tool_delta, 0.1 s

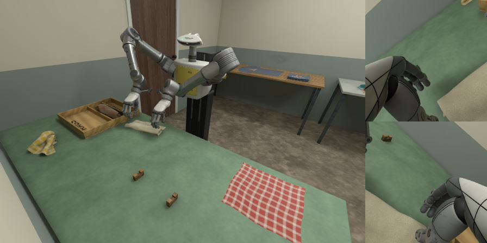R -314 506 952, -6 99 -10, -40 -12 -91, 31, tips 15 27 134, 25 75 135, 6 75 135, -12 75 131. L -131 507 861, -1 100 -2, 49 2 87, 59, tips 13 -14 134, 25 -88 135, 7 -89 136, -11 -89 131. Base. Camera 1410, 1 50 87, 100 -3 0

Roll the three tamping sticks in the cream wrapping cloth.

R491501506504501498504t499497500i500501500m500501500r500501500 L508504507499500497504t500502500i499499500m500499500r500499500 B500500500
